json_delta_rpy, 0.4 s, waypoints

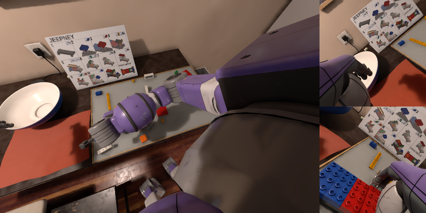R 402 8 63, 0 1 -100, 96 -29 -1, 57, tips 15 10 124, 23 82 125, 6 82 125, -10 43 56. L 515 309 222, 0 0 -100, -87 50 0, 96, tips 15 12 123, 21 -106 124, 4 -106 125, -13 -107 122. Base. Head -41 61. Camera 122 -43 580, 37 -32 -87, -66 -75 0

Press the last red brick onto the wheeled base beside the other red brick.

{"right": {"position": {"x": -0.6, "y": -0.1, "z": -1.4}, "grip": 0.44, "thumb": {"thumb_x": 4.0, "thumb_y": 46.3, "thumb_z": -12.9}, "index": {"index_x": -1.7, "index_y": -25.0, "index_z": -5.0}, "middle": {"middle_x": -0.4, "middle_y": -23.9, "middle_z": -7.0}, "ring": {"ring_x": 0.0, "ring_y": 0.0, "ring_z": -0.1}}, "base": {"forward": 0.1, "left": 0.0, "turn_left": 0.0}}
